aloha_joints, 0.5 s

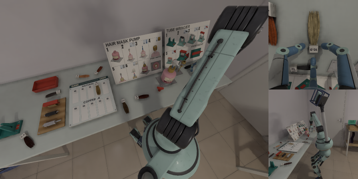R joints 80 40 87 12 53 -135, 71 -556 24, -1 1 -100, 68 73 0, 51, tips 0 -34 146, 29 17 146, -29 17 146. Torso joints 215. Base. Camera 27 165 598, 39 -34 -86, -66 -75 0
[1.400, 0.695, 1.523, 0.210, 0.918, -2.352, 0.36, 0.000, -0.034, 0.146, 0.029, 0.017, 0.146, -0.029, 0.017, 0.146, 0.215, 0.000, 0.000, 0.000]

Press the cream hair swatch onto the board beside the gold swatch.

[1.399, 0.700, 1.528, 0.213, 0.906, -2.354, 0.23, 0.000, -0.022, 0.146, 0.019, 0.012, 0.146, -0.019, 0.011, 0.147, 0.215, 0.000, 0.000, 0.000]
